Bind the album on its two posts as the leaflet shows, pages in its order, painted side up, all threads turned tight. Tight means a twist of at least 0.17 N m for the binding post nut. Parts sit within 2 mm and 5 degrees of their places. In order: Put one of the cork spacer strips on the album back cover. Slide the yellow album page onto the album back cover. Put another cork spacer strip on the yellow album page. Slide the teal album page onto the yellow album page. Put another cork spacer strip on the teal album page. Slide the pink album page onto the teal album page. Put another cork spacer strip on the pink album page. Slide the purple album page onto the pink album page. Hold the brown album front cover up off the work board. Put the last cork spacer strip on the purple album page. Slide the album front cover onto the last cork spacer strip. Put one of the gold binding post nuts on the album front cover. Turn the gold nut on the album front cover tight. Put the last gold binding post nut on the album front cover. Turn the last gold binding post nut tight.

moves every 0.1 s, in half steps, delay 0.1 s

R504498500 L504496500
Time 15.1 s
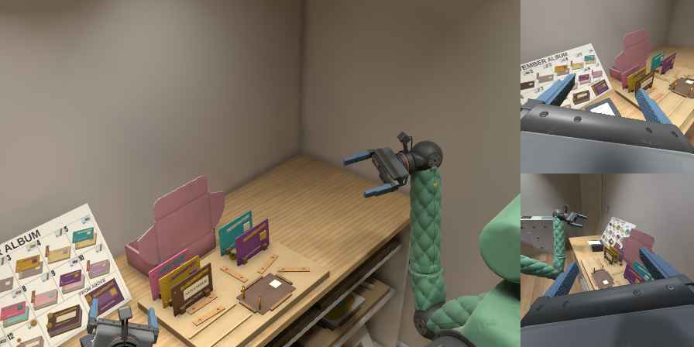C530 R557693576406510467466470589110e623806559 L420713480478514596591538516110e486817438

R504494500 L504492500
R504484500e500490498 L502484500e502490502
R502472498e500476496 L502472498e504478502
R504462498e500466496 L504460498e506466501
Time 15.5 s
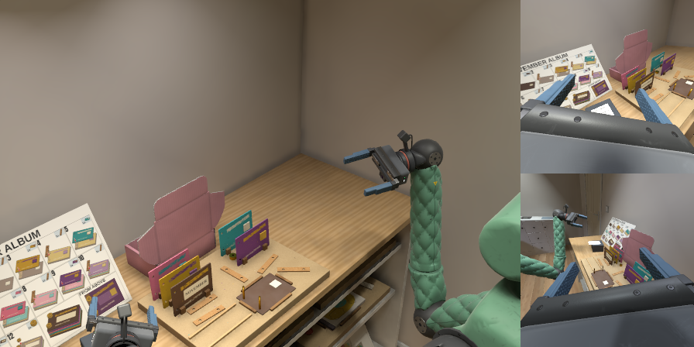C530 R557690576406510467466470589110e623805560 L420711480478514596591538516110e486816438

R504452500e500458500 L504452498e502460502
R504444500e497452506 L504444500e494454501
R502448500e496454504 L504446500e496456500
R502458500e500464498 L502456500e502462502
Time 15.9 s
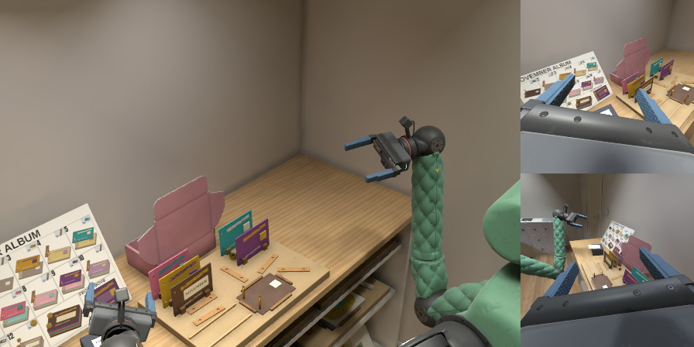C530 R557680575406510467466469589110e622795561 L421700480478514596591538516110e485806438

R504458500e500462496 L502456500e502460502
R504458498e500462496 L504456498e502462502
R504458498e502464496 L504456498e504462502
R504456500e502462496 L504456500e504462502
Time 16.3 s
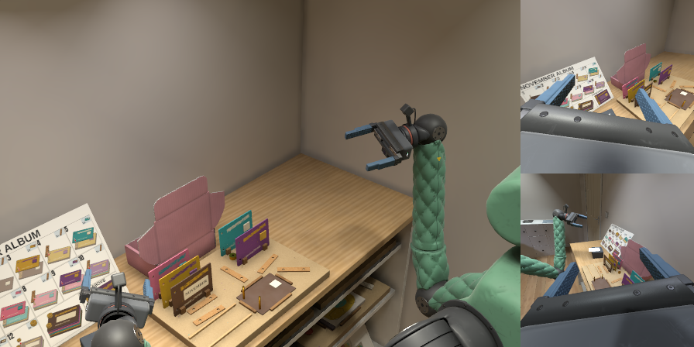C530 R557670575406510467466470589110e622784561 L420690480478514596591538516110e485795438

R504458500e500462496 L504456500e504462502
R504456500e500462496 L504456500e502460502
R504454500e500460498 L502454498e502460502
R504454500e500460498 L502454498e502460502
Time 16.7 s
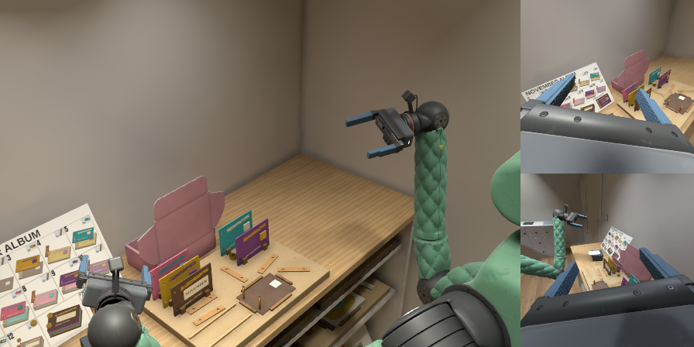C530 R557662576406510467466470589110e622777561 L420683480478514596591538516110e485788438

R504456498e500460496 L504454498e502460502
R504458498e500462496 L504454500e502460502
R504458500e500462496 L504456500e504462504
R504464500e501466492 L504462500e510466503
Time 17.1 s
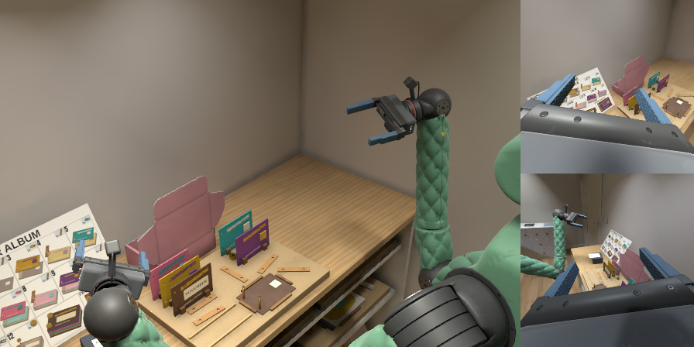C530 R557653575406510467466470589110e622768561 L420673480478514596591538516110e485779438

R504474500e503474488 L504472500e514474502
R504486498e501490492
hold
R502496500
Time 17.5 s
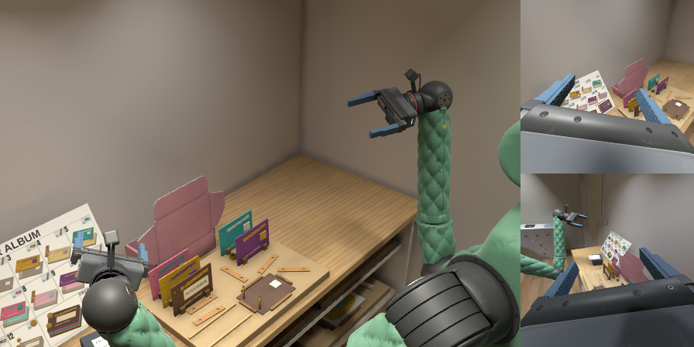C530 R557649575406510467466470589110e623763559 L421669480478514596591538516110e487773438

hold
L504494498
hold
L504494500
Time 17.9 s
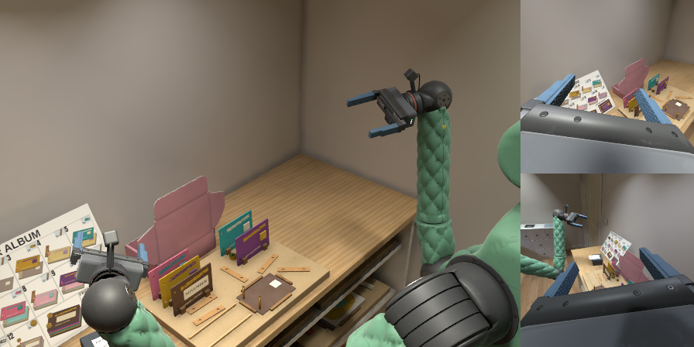C530 R557649576406510467466470589110e623763559 L420669480478514596591538516110e486773438

L502494502500500502500
L499492506500500504500
L495488513501498508500
L494484517501498510500e500500498
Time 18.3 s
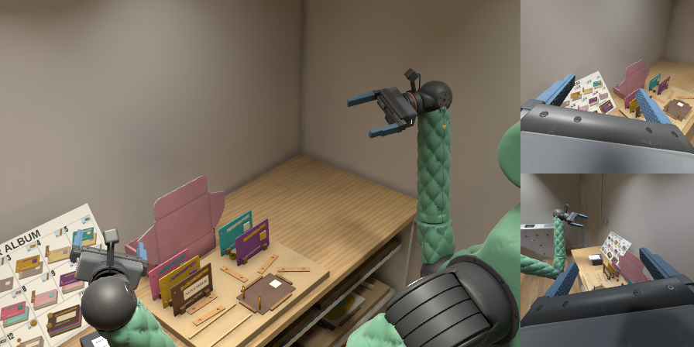C530 R557649576406510467466470589110e623763559 L420669481477513596590540516110e486773438

L494482521501496512500e497500494
L493480525502496514500e498500496
L489478531502496518500e498498498
L488476536502494520500e498496498
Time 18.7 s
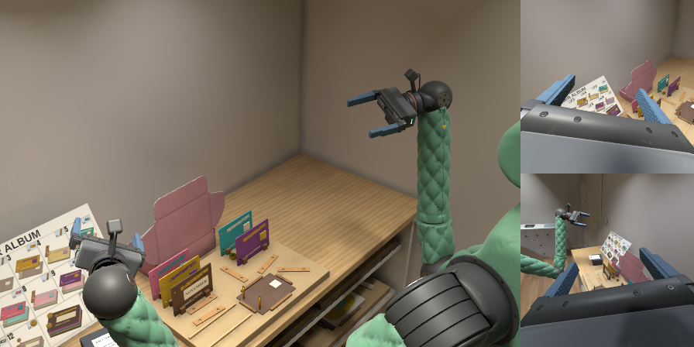C530 R557649576406510467466470589110e623763559 L417665486474510596585549518110e485773437

L486474540502494522500e496498498
L487472544503494526500e494496499
L487470548501492530500e494496497
L489470551501492532500e494496497
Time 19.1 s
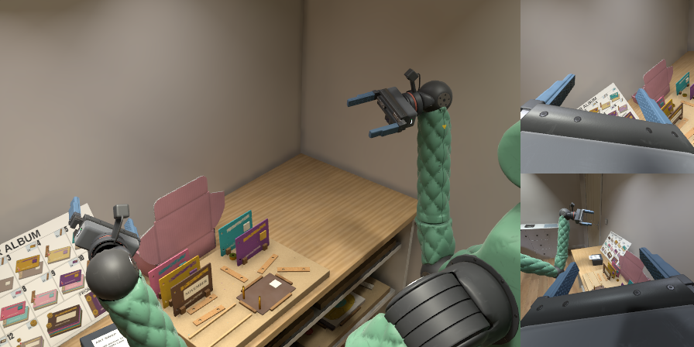C530 R557649576406510467466470589110e623763559 L413660496468504595574563523110e484771436

L490470555502492534500e494496497
L492470559502490536500e494494497
L495468563500488538500e491494495
L497470565499488542500e491494495
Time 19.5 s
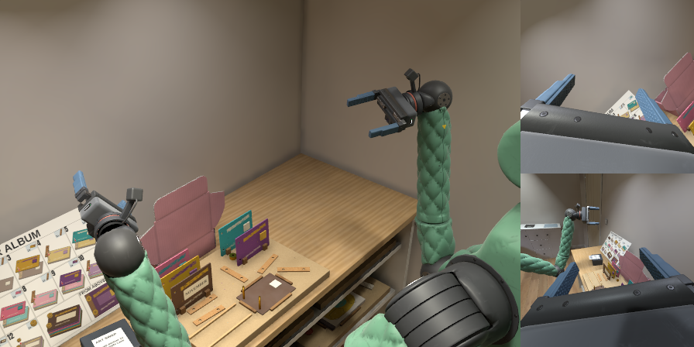C530 R557649576406510467466470589110e623763559 L410655509462494592554580527110e481770435

L501470568499488546500e491494495
L505470568499488548500e489492493
L509468567498486553500e487490491
L513468565498484557500e483488490
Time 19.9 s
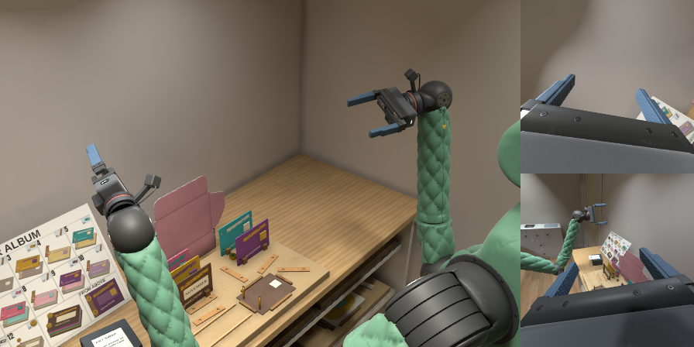C530 R557649576406510467466470589110e623763559 L410649524457482589519594529110e479768433

L517464561497482563500e478484486
L518460554495478567500e472476485
L520452550496476573500e466468480
L523450542494474577500e459462474
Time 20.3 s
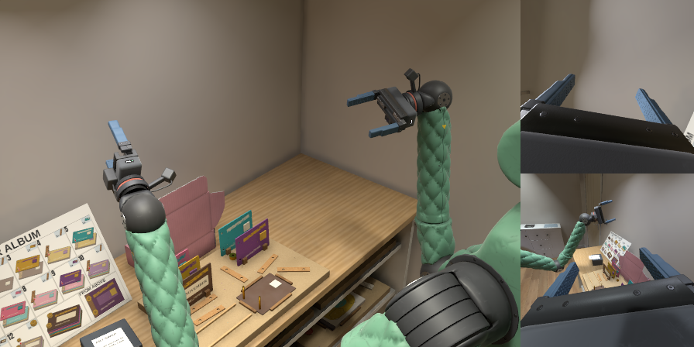C530 R557649576406510467466470589110e622763560 L413641538457464583469592524110e474764429

L526446535495470585500
L531448529495468587500
L537450526494466593500
L543458524494466595500
